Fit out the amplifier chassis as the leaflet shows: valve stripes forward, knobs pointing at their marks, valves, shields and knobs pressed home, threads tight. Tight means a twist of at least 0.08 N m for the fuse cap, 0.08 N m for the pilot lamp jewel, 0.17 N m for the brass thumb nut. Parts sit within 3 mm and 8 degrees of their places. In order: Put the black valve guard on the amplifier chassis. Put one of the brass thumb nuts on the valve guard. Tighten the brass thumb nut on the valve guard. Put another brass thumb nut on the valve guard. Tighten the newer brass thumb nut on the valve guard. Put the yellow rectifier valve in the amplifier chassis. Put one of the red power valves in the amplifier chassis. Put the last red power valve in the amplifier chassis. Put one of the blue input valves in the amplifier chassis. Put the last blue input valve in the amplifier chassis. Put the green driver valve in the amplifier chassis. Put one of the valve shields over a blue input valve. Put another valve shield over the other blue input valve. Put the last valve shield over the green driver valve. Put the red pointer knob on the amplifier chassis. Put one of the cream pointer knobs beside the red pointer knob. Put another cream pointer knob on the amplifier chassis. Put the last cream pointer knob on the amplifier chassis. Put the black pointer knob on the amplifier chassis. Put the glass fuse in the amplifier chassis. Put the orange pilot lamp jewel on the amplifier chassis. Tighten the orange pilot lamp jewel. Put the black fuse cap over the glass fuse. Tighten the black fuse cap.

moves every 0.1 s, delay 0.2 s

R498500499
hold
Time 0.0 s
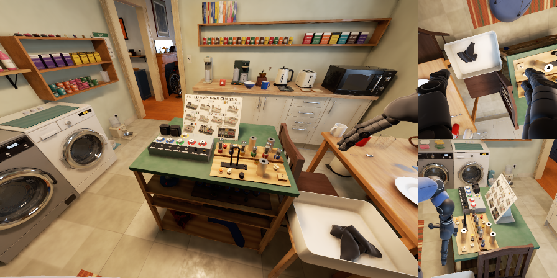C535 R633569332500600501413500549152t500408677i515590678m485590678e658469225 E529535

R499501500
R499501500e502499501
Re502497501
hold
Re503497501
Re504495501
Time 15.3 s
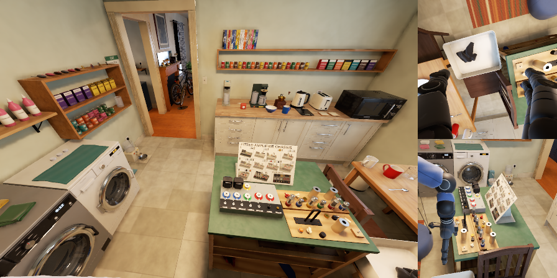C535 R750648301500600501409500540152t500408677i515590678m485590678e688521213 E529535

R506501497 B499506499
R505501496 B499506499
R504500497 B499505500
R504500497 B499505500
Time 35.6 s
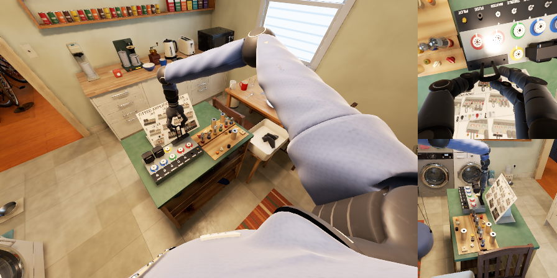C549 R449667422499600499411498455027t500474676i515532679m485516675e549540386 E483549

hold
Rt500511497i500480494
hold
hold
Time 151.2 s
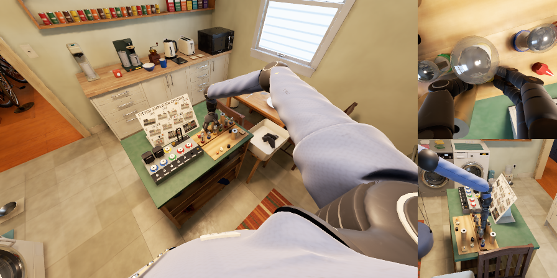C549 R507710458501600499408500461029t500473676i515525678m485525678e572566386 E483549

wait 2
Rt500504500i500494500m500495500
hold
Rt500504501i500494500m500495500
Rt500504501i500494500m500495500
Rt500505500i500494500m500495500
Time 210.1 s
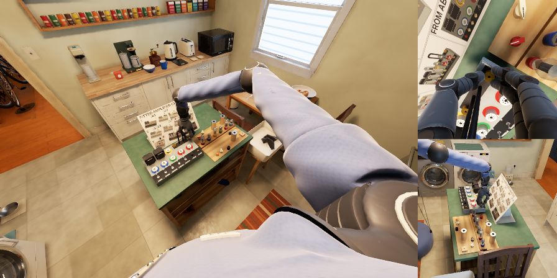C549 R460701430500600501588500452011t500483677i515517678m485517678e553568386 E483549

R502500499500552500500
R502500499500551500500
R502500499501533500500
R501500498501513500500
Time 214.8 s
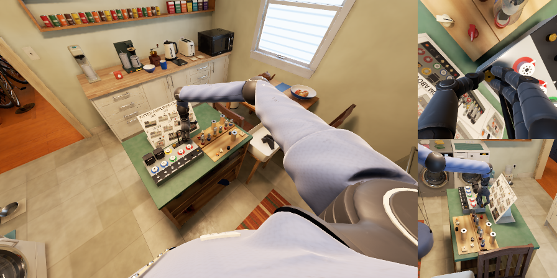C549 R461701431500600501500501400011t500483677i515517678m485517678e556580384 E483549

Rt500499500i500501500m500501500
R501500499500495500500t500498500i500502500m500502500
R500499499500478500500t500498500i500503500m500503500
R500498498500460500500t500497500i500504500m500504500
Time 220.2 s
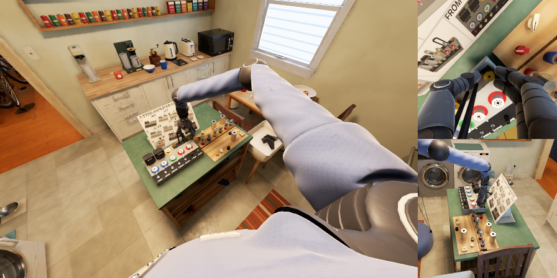C549 R460701430501600501600500495027t500474677i515524678m485524678e550563386 E483549

hold
hold
hold
Rt500506500i500495500m500494500
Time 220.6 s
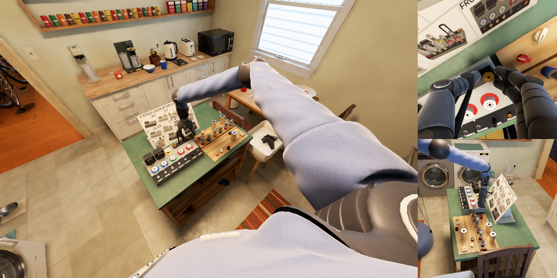C549 R460701430500600502599499511027t500474677i515524678m485524678e550561386 E483549

hold
Rt500506500i500495500m500494500
Rt500506500i500495500m500494500
Rt500501499i500495500m500499499
Rt500502499i500499500m500498499
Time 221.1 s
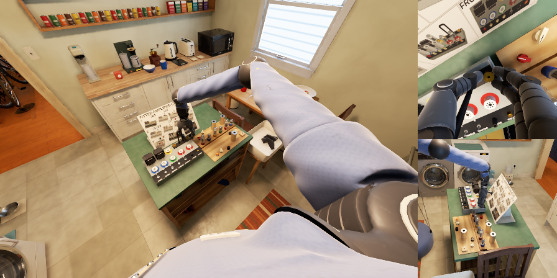C549 R460701430500600501599499511017t500480677i515520678m485519678e550561386 E483549

Rt500511496i500494498m500492497
Rt500521491i500487494m500484494
Rt500528486i500480491m500479491
hold
R502500500500510500500t500526487
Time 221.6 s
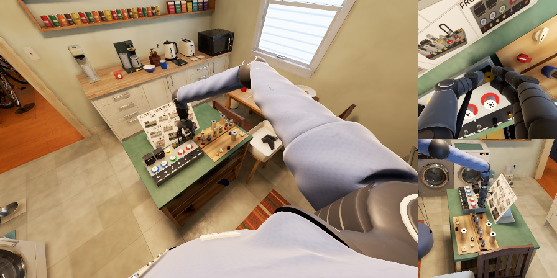C549 R460701430500600501599499511012t500483677i515517678m485516678e550561386 E483549

R502499500500530500500
R502499501500547501500
R502500501500553501500
R503499500500553500500
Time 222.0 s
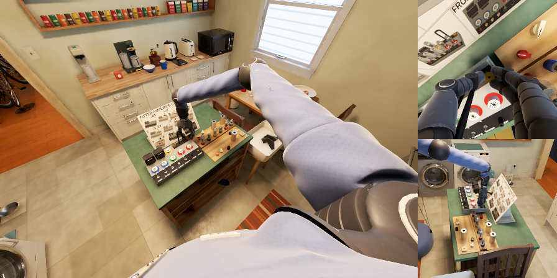C549 R460701430501600501600499492010t500484676i515516677m485516677e550564386 E483549

R502500499500544500500
R502500499500534500500
R502499499500528500500
R502499499501527500500
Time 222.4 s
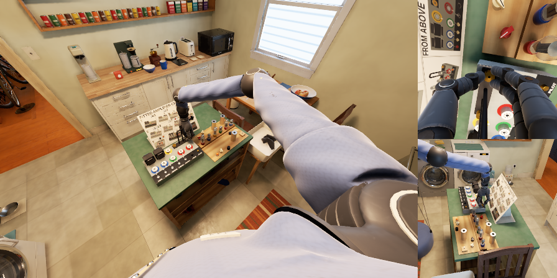C549 R460701430500600501569500428010t500484676i515516677m485516677e554573385 E483549

R502500499501528500500
R502499499500528500500
R502499499500527500500e482510497
R502500498500525500500
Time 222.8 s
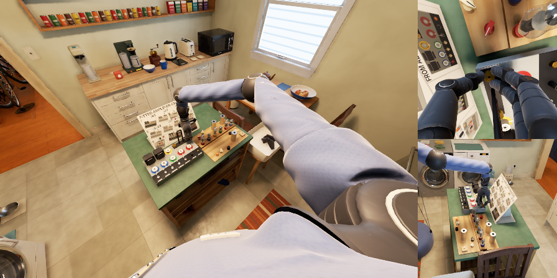C549 R460701430500600501534501406010t500484676i515516677m485516677e556577384 E483549

R502499498500516500500
hold
hold
hold
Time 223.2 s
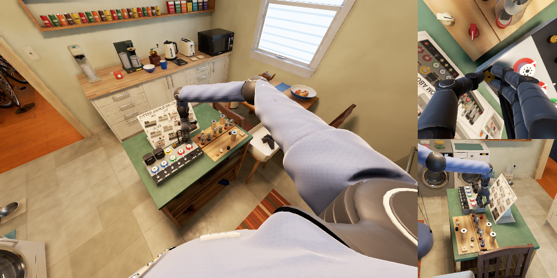C549 R461701431501600501501501400010t500484676i515516677m485516677e556580384 E483549

hold
Rt500513495i500490497m500490497
Rt500501500i500499500m500499500
R501499498500498500500t500499500i500501500m500501500
R501500499500495500500t500498499i500503499m500503499
R500499499500482500500t500497499i500504499m500504499
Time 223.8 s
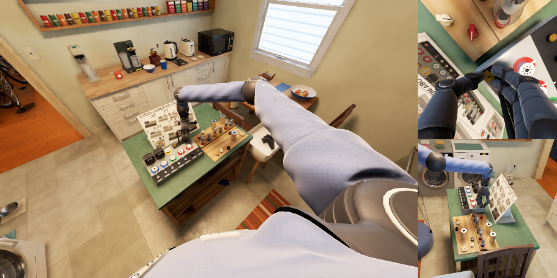C549 R461701430501600501501501400012t500482677i515517678m485517678e556580384 E483549

R500498499500468500500t500495499i500506500m500506500
R501498498500459500500t500494500i500506501m500506501
R501499498500456500500i500503501m500504501
R501500499500454500500
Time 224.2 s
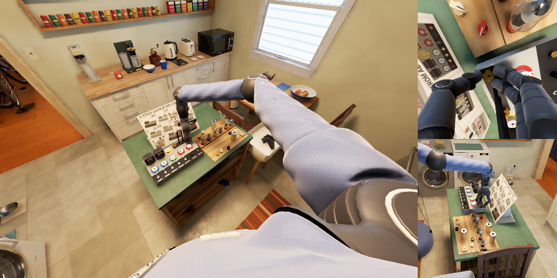C549 R460701430501600501532501405022t500477676i515522677m485522677e555577384 E483549

R501501499500457500500e474488500
R501501499500467500500
R501502498500478500500
R502502498500489500500
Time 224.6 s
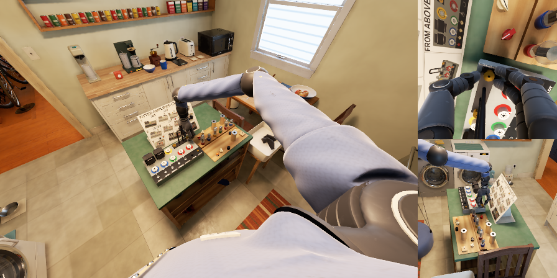C549 R460701430501600501582500443028t500474676i515525678m485524678e553571385 E483549

hold
R502501499
hold
Rt500503501i500496500m500496500
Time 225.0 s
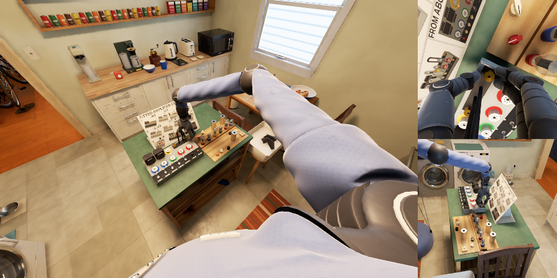C549 R460701430501600501589500455028t500474676i515525678m485524678e552568386 E483549

Rt500504501i500495500m500495500
Rt500505500i500495500m500495500
Rt500506500i500495500m500495500
Rt500506500i500495500m500494500
Rt500505500i500499500m500500499
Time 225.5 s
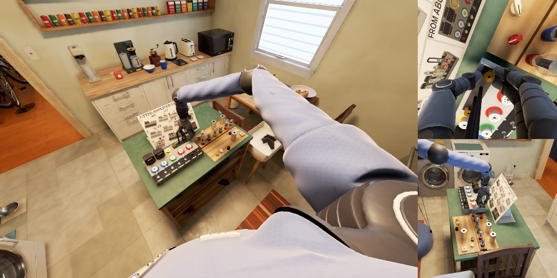C549 R460701430501600501589500455020t500478677i515520678m485520678e552569386 E483549

Rt500509496i500492497m500492497
Rt500518491i500485494m500484494
R502501499500502500500t500526486i500478490m500478490
R502500499500512501500t500525487i500479491m500479491
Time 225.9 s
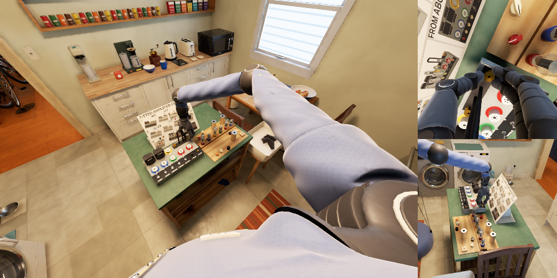C549 R460701430501600501589500455014t500482677i515518678m485518678e552569386 E483549

R502500499500523501500m500479491
R502499499500529500500
R502499499500531500500
R502500499500531500500
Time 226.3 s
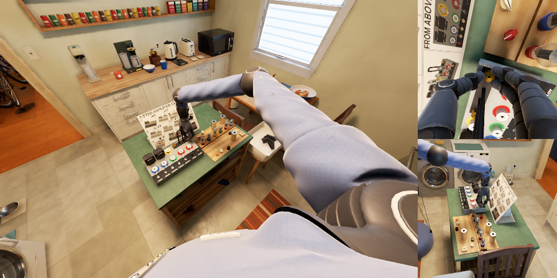C549 R460701430500600501577500437012t500483676i515517678m485517677e553571385 E483549

R502499499500530500500
R502499499500530500500
R502500498501530500500
R502499498501530500500
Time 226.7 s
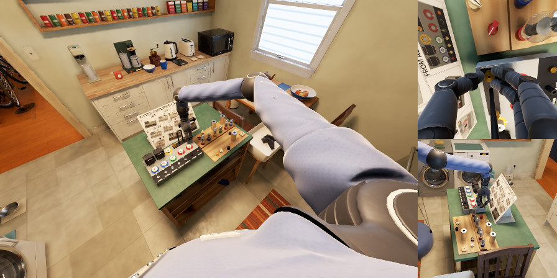C549 R460701430501600501542500409011t500483676i515517678m485517677e555576385 E483549

R502499498500528501500m500482493
R501500498500518501500
hold
hold
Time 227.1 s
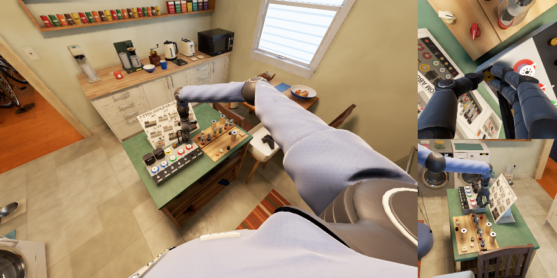C549 R461701430500600501503501400010t500483676i515516677m485516677e557580384 E483549

hold
R500500498500499500500t500513495i500490497m500490497
Rt500499500i500499500m500499500
R500500498500498500500t500499500i500501500m500501500
R500500499500495500500t500498500i500503500m500503500
R500499499500482500500t500498499i500504499m500504499
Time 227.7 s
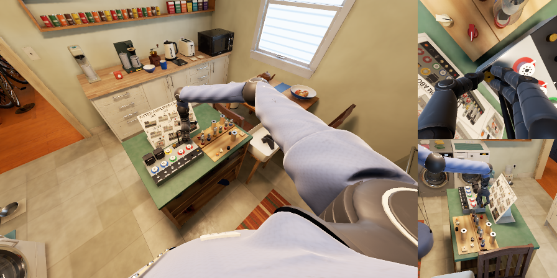C549 R461701430500600501500501400012t500482676i515516678m485516678e557581384 E483549

R500498499500468500500t500495500i500506500m500507500e477489501
R501498499500459500500t500494500i500506500
R501499499500456500500t500496500i500504500
R502500498500454500500t500499500i500501500
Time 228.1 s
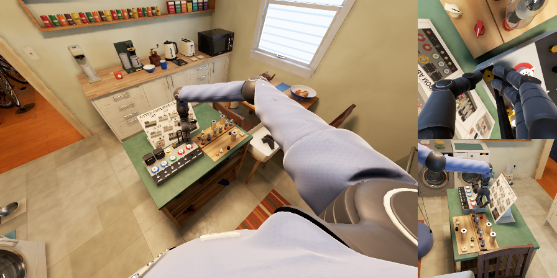C549 R460701430500600501525501403020t500478676i515521678m485520677e556578384 E483549

R502501498500456500500
R502501499500467500500
R501503499500478500500
R501502499500489500500
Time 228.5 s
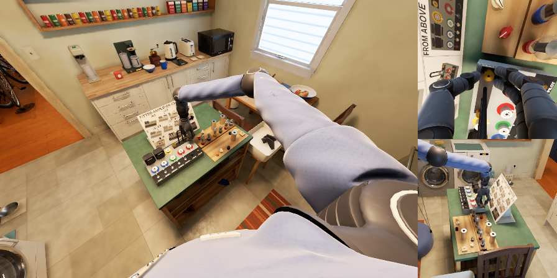C549 R460700430500600501578500438027t500474676i515524678m485524678e554571385 E483549

hold
hold
hold
Rt500504500i500496500m500496500
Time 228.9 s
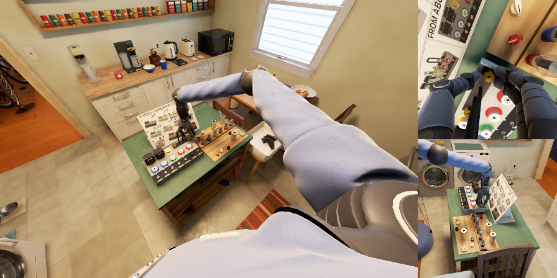C549 R460701430500600501589500455027t500475676i515524678m485524678e553569386 E483549

hold
Rt500504500i500496500m500496500
Rt500504500i500496500m500496500
Rt500504500i500496500m500496500
Rt500504500i500495500m500499500
Rt500504499i500497499m500496499
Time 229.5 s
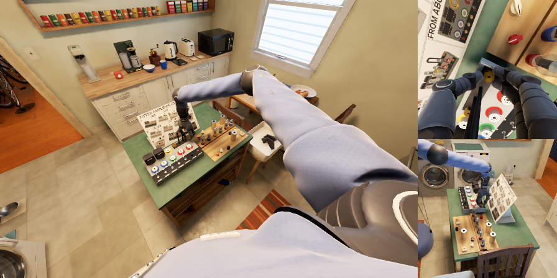C549 R460701430500600501589500455017t500480676i515519678m485519678e553569386 E483549

Rt500514494i500490496m500489496
Rt500523489i500483492m500481492
Rt500524488i500481492m500480492
R502500498500507500500t500525488m500480492
R502500499500518500500t500524488i500482493m500480492
R502500499500527500500
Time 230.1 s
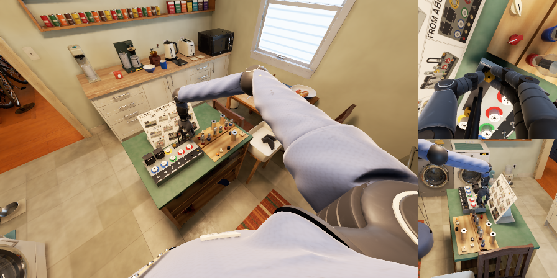C549 R460701430500600501589500454011t500483676i515516677m485517677e553569385 E483549

R502500499500530500500
R502500499500531500500
R502500498500531500500e485513496
R502500498500531500500
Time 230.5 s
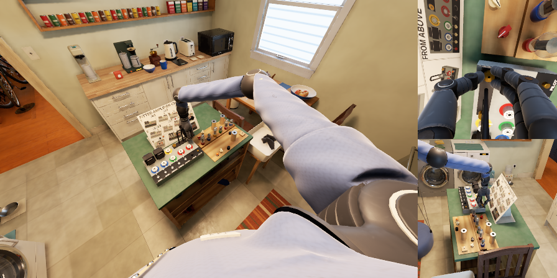C549 R460701430501600501566500425011t500483676i515515677m485517678e554573385 E483549

R501500498500530500500
R501500498501526500500
R500500498501519501500i500486494m500478491
R499500498500513501500
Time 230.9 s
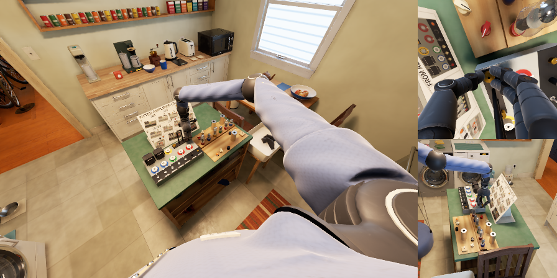C549 R461701431501600501528501404010t500483675i515513677m485518678e555577384 E483549

R499500498500511500500
R499500498500510500500
R501500499500499500500
hold
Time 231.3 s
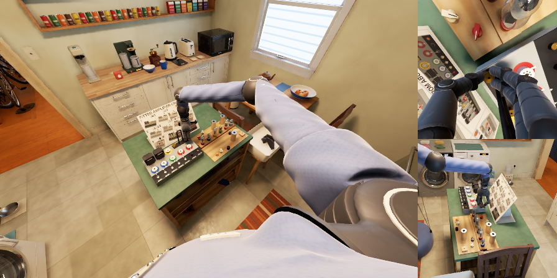C549 R461701431501600502509501400009t500484675i515513677m485518678e556579384 E483549

hold
hold
hold
R501500498500506500500
R501500498500512501500
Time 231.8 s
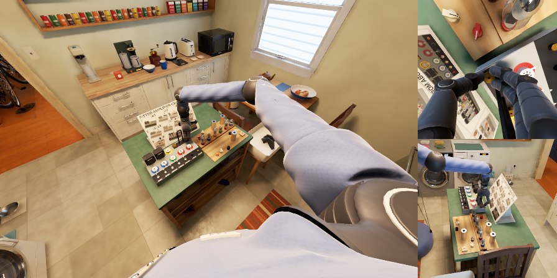C549 R461701431501600501512501401009t500484675i515513677m485518678e557579384 E483549

R501500498500510501500
hold
Rt500522490i500488495m500477490
hold
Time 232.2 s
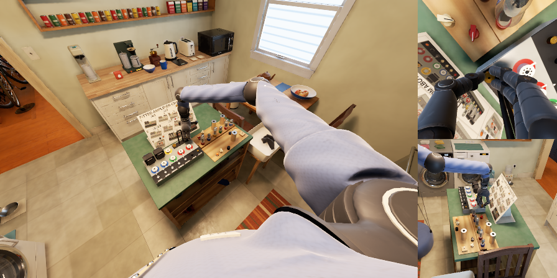C549 R461701431500600501501501400009t500484675i515513677m485518678e558581384 E483549

R501500498500500500500
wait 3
Rt500519491i500490495m500480491
Rt500508497i500496498m500491497
Rt500499500i500501500m500501500
Rt500498500i500502500m500502500
R502500499t500498500i500503500m500503500
Rt500497500i500503500m500504500
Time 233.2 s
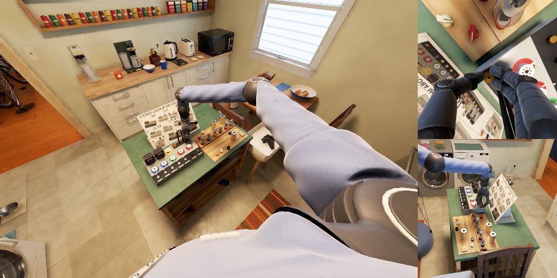C549 R461701430500600502501502400013t500482676i515514677m485519678e558581384 E483549

Rt500489500i500514500m500510500
Rt500486501i500517501m500511500
Rt500490501i500513501
hold
R501500499
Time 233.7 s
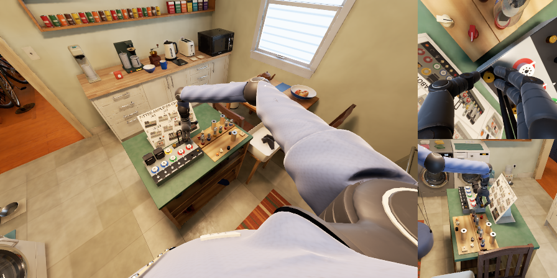C549 R461701431500600501501501400034t500471676i515526677m485528678e558581384 E483549

R501496499t500499500
R500489499
R501476499e480479504
R502464499e481468506
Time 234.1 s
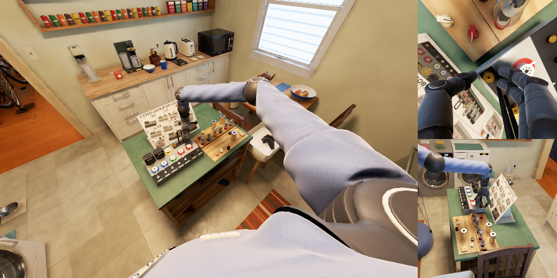C549 R461700431500600501501501400043t500467677i515532678m485532678e558580384 E483549

R512454503500493500500e491455506
R526453506499484499500e500456504
R541465512499474499500e511473502
R550484514499466500500e517487501
